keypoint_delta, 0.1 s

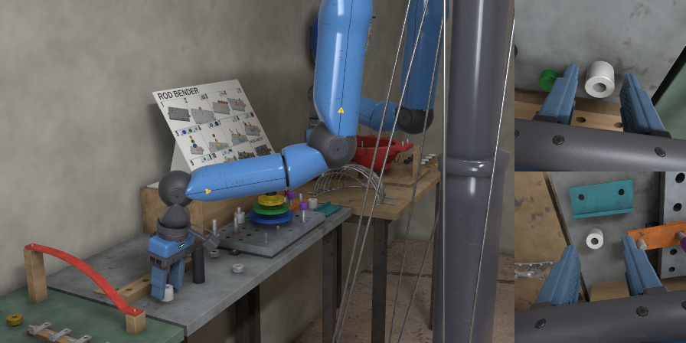R 182 409 1737, 0 100 0, -51 0 -86, 46. L -203 518 1138, -17 98 11, -50 1 -86, 46. Base. Camera 546, -1 23 97, 100 2 0

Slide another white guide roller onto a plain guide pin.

R500500500 L500504500499499500499499500 B500500500
